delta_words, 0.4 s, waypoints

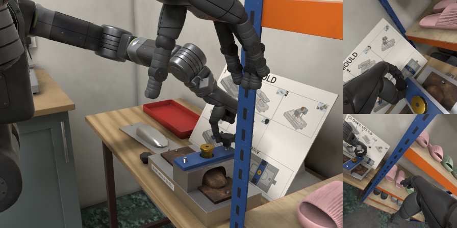R 33 118 399, 0 100 0, 92 0 40, 96, tips 15 -12 123, 21 106 124, 4 106 125, -13 107 122, -28 104 102. L 140 384 805, 0 100 0, -98 0 -18, 29, tips 15 -24 124, 24 -67 125, 7 -69 125, -10 -43 56, -22 -42 51. Base. Camera 524, 0 37 93, 100 1 0

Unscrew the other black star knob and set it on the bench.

R right 0 tipaway 0 L left 5 up 20 away 3 tipaway 0 close 15t504467488i497517494m499517493r500500500l501501501 B500500500
